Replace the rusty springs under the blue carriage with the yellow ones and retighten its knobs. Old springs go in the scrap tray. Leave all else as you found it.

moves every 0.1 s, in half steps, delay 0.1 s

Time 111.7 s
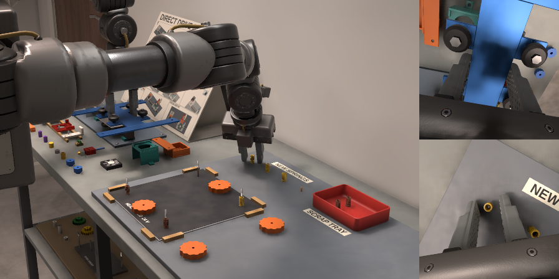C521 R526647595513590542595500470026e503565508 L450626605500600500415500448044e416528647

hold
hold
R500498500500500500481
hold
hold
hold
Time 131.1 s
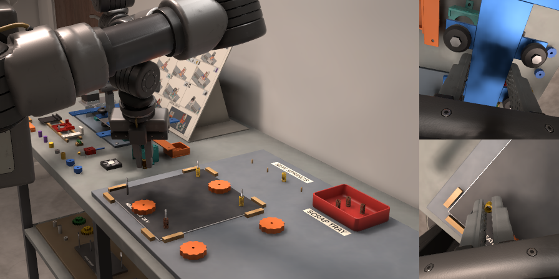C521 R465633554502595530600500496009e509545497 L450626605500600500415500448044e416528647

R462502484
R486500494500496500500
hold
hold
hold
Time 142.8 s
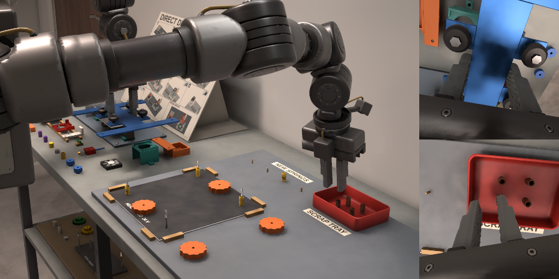C521 R561637538512598515577500437020e519551478 L450626605500600500415500448044e416528647

R444506586499474501500
R444504586499474501500
R444504583497474500500
R447504580497474500500
R456504569497474500500
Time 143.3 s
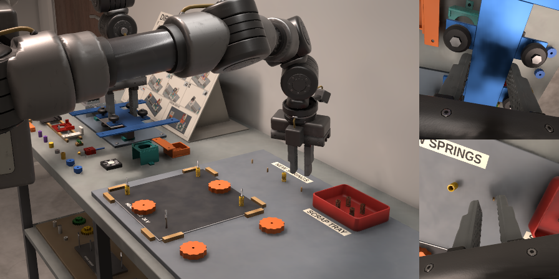C521 R548639559507599515590500456020e510554497 L450626605500600500415500448044e416528647

R466502554499474501500
R479500530500482500500
R491500511500492500500
hold
hold
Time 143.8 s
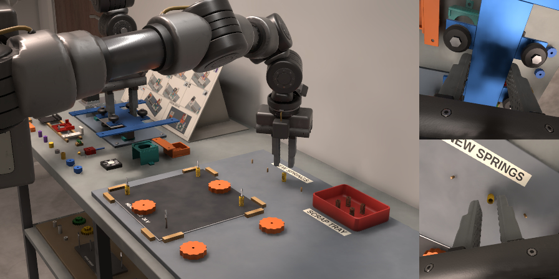C521 R542639569505599514596500470020e502556509 L450626605500600500415500448044e416528647

hold
R499514499500500500506
R500528497
R500534497
R501530499
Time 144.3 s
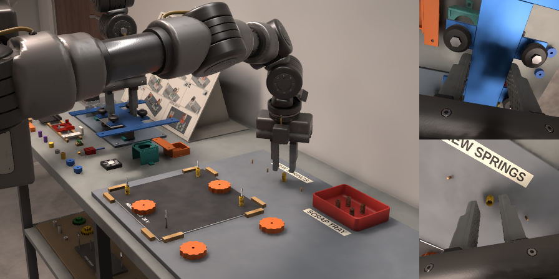C521 R542643569504599514596500470026e502558509 L450626605500600500415500448044e416528647

R500524500
R500516500
hold
hold
hold
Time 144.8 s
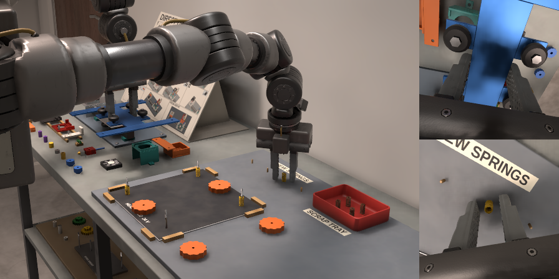C521 R542647569505599514596500470026e501562510 L450626605500600500415500448044e416528647

R500500500500500500481
hold
R499500499
hold
hold
R500500500500500500496
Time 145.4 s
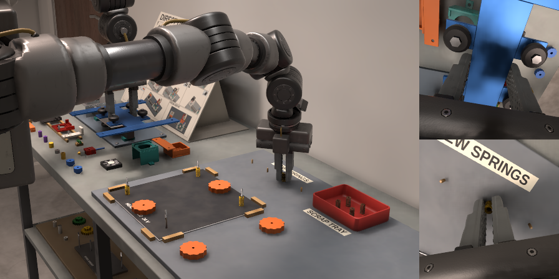C521 R542647569504599514596500470009e501562510 L450626605500600500415500448044e416528647

hold
R500496500
R500488500
R500480497
R497472497e510470490
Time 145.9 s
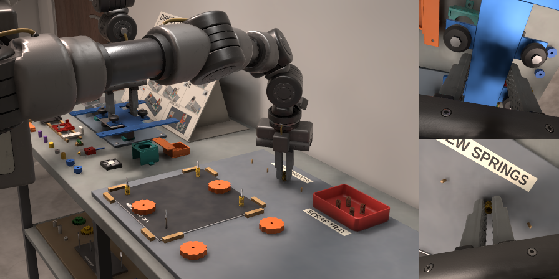C521 R542646569505599514596500470009e501561510 L450626605500600500415500448044e416528647

R493454493
R485438484
R462444464
R441462446
R427480432
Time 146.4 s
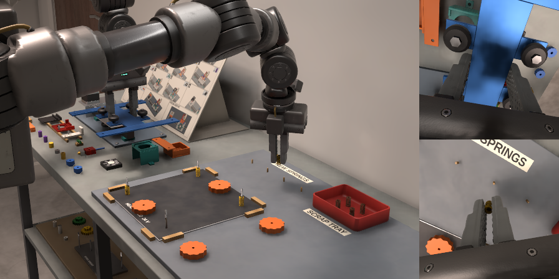C521 R536635564505599514595499470009e507550502 L450626605500600500415500448044e416528647

R421492429e543478410
R418498429e533484422
R418500429e524484434
R417502427
R417502427
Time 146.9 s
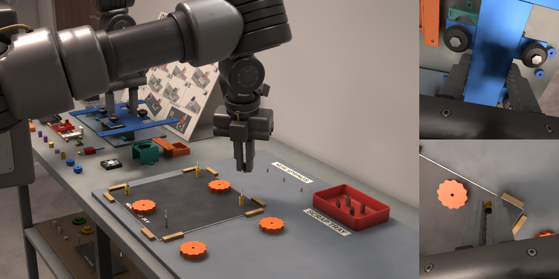C521 R517633547505599515596499470009e517544481 L450626605500600500415500448044e416528647

R418502426
R420502427
R417502427e509494466
R417502427e503492480
R420502427e503490483
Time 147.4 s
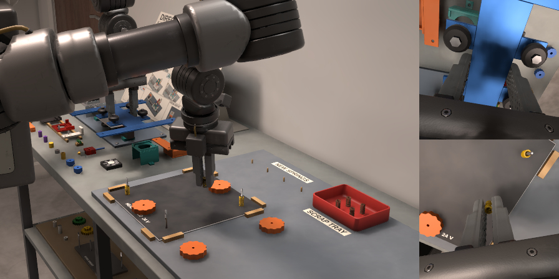C521 R497633529505599515596500470009e520543470 L450626605500600500415500448044e416528647

R425502433
R437502442
R452502457
R473502476
hold
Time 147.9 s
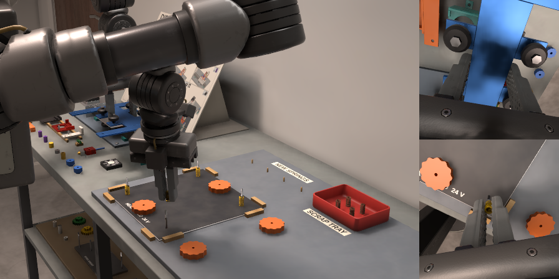C521 R482633516505599515596500470009e520541468 L450626605500600500415500448044e416528647

R499500499
hold
hold
R500502500
R500506500
R499512499
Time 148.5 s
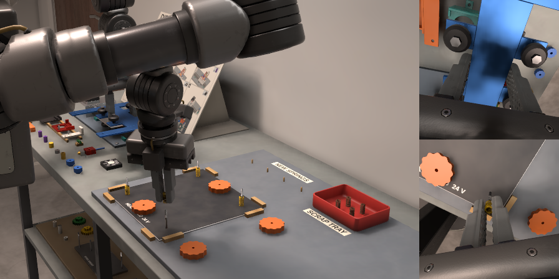C521 R481633515505599514596500470009e520541468 L450626605500600500415500448044e416528647

R499512499
R500512500
R500512500
R500512500
R499512499
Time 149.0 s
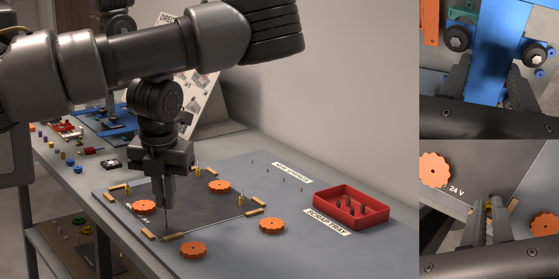C521 R481636515505599514596500470009e520544469 L450626605500600500415500448044e416528647

R499512499
R500512500
R500512500
R500512500
R499512499
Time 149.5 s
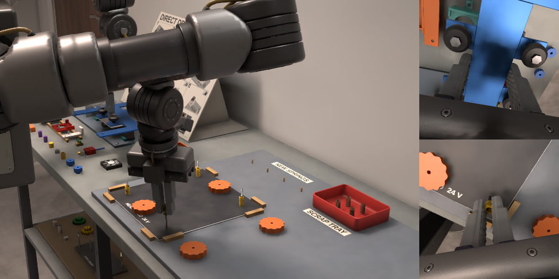C521 R481639515504599514596500470009e521547470 L450626605500600500415500448044e416528647

R499512499
R500512500
R500512500
R500512500
R500512500
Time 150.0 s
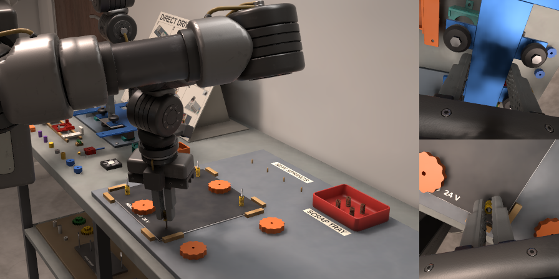C521 R481643515505599514595500470009e521551470 L450626605500600500415500448044e416528647

R500512500
R499512499
R500512497
R501508499
R500504500
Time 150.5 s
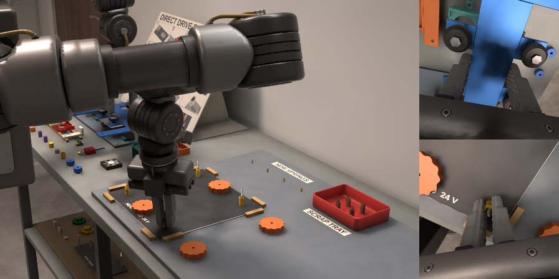C521 R481646515504599514596500470009e521554470 L450626605500600500415500448044e416528647

hold
hold
R499500499500500500517
hold
hold
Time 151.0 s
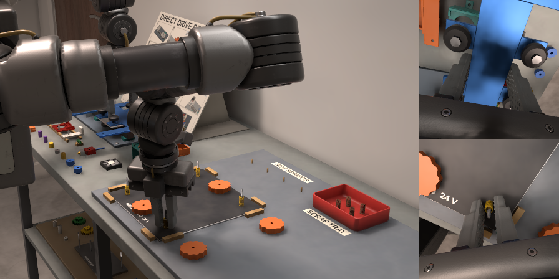C521 R481646515504599514596500470021e521554470 L450626605500600500415500448044e416528647

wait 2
R500496500
R500492500
R500484500
R500478500
R500468500 L509498486
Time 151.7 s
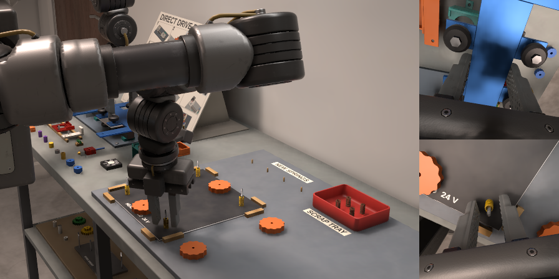C521 R481645515504599514596500470026e521553470 L450626605500600500415500448044e416528647

R500460500e497456494 L520498466
R503458492499468501500e500458472 L537498441
R510462479496424501500e506470446 L549498421
R516474468494394500500e509486435 L556498408
R521484459493386499500e509492438 L558496406
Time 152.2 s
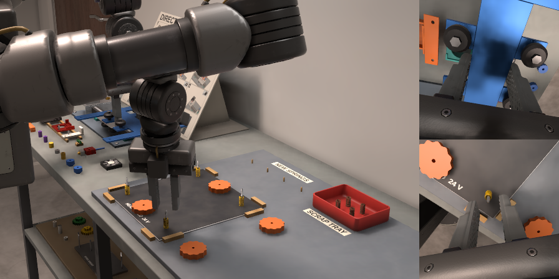C521 R482636514501599513600500493026e521544465 L456626595500600500415500448044e428527640

R526494452494382497500e505498442 L558498406
R530496448493380496500e505498445 L556498406
R531502446494382494500e503500452 L557498407
R534506444496382493500e502498453 L558498406
R530512451499380493500e496482470 L558498406
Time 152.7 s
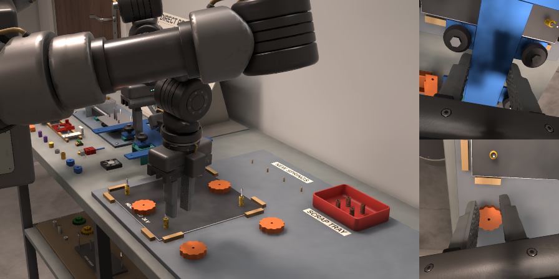C521 R487633503494600506568500574026e522544450 L469626574500600500415500448044e448526620

R524516462499380493500e496482487 L558498406
R516520476500382492500e500498497 L554508410
R510524487503384492500e501516501 L549524418
R504520493501414493500e504518501 L537542438
R503510497500456497500e501510504 L523556466
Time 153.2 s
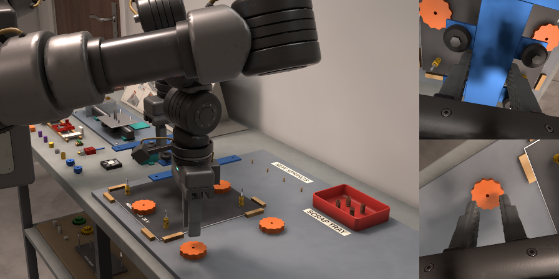C521 R493637494498600500473499596026e522543446 L484627551500600500415500448044e461529597

L509550489
L501530499
L499512501
L497506500
L500504500
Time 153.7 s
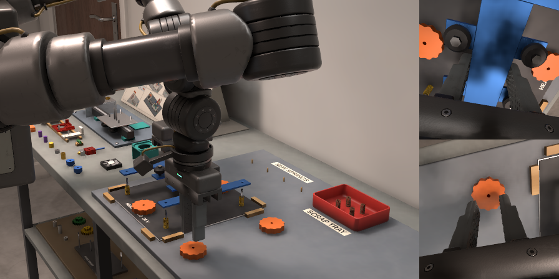C521 R494639493500600500447500585026e522544446 L488638544500600500415500448044e465537592

hold
hold
hold
hold
L497498500
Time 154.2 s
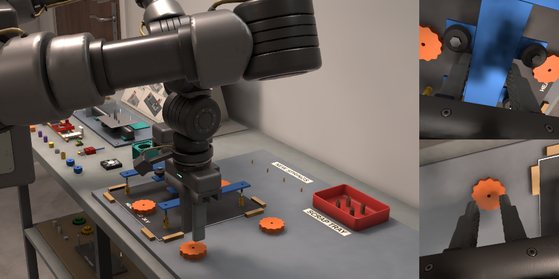C521 R494639493500600500447500585026e522544446 L488639544500600500415500448044e465538592

L499502501
L497508503
L499510501
L499510501
L500510500
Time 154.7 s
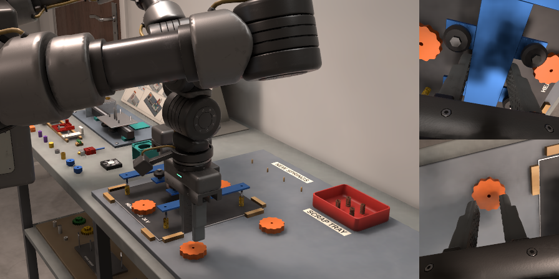C521 R494639493500600500447500585026e522544446 L488640544500600500415500448044e465539592

L499512499
L499512499
L500510500
L499510501
L499510501
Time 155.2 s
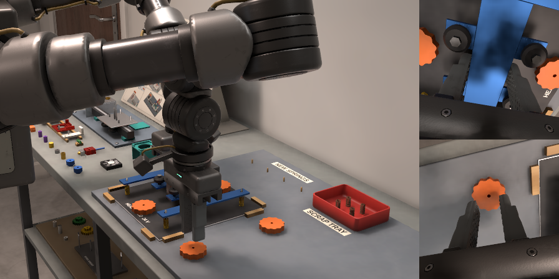C521 R494639493500600500447500585026e522544446 L488643544500600500415500448044e466541592

L499510501
hold
L500498500
hold
hold
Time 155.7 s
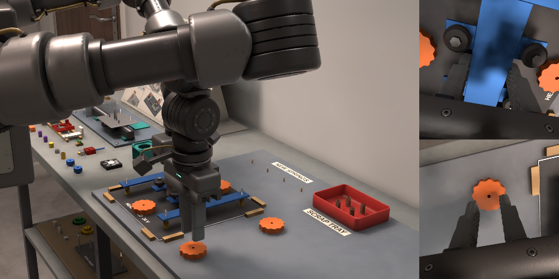C521 R494639493500600500447500585026e522544446 L488644544500600500415500448044e466542592

hold
hold
hold
hold
hold
L500500500500498500500
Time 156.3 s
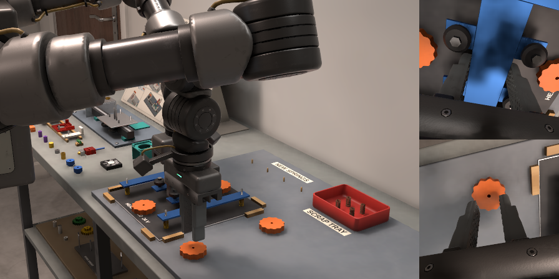C521 R494639493500600500447500585026e522544446 L488644544500600500415500448044e466542592

hold
L499500501
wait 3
L497498500
L499498499
hold
L500498500
L500500500
L499502501
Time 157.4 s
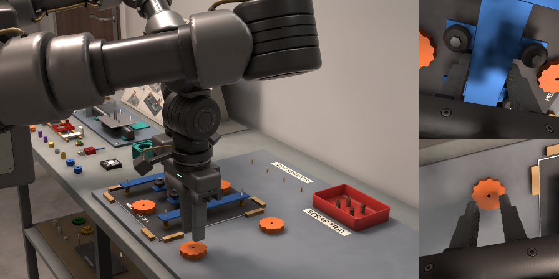C521 R494639493500600500447500585026e522544446 L488645544500600500415500447044e466542592

L499502501
L499502501
hold
hold
L500498500
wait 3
R500498500500500500532 L500500500500500500514
hold
